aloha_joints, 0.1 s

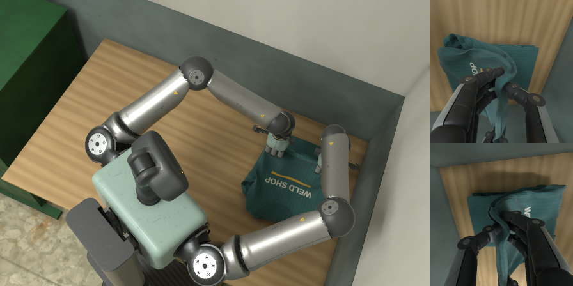R joints 121 28 -127 84 -64 21 -60, 653 -221 230, 17 2 -99, -89 -43 -16, 5, tips 0 -8 143, 23 7 145, 0 15 147, -23 8 145. L joints 125 -6 -126 83 -56 30 24, 574 -52 228, 16 3 -99, 91 40 15, 3, tips 0 8 143, 23 -4 145, 0 -13 147, -23 -6 145. Torso joints 734. Base. Camera -154 -400 1671, 35 31 -88, 74 -67 6
[2.181, -0.113, -2.193, 1.456, -0.970, 0.518, 0.416, 0.02, 0.000, 0.008, 0.143, 0.023, -0.004, 0.145, 0.000, -0.013, 0.147, -0.023, -0.006, 0.145, 2.103, 0.484, -2.219, 1.468, -1.115, 0.374, -1.053, 0.04, 0.000, -0.008, 0.143, 0.023, 0.007, 0.145, 0.000, 0.015, 0.147, -0.023, 0.008, 0.145, 0.734, 0.000, 0.000, 0.000]

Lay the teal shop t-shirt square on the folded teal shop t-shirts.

[2.154, -0.115, -2.215, 1.435, -0.961, 0.487, 0.415, 0.00, 0.000, -0.004, 0.138, 0.023, -0.002, 0.144, 0.000, -0.002, 0.143, -0.023, -0.001, 0.143, 2.064, 0.459, -2.219, 1.419, -1.091, 0.360, -1.044, 0.00, 0.000, 0.004, 0.138, 0.023, 0.002, 0.143, 0.000, 0.003, 0.143, -0.023, 0.004, 0.144, 0.734, 0.000, 0.000, 0.000]
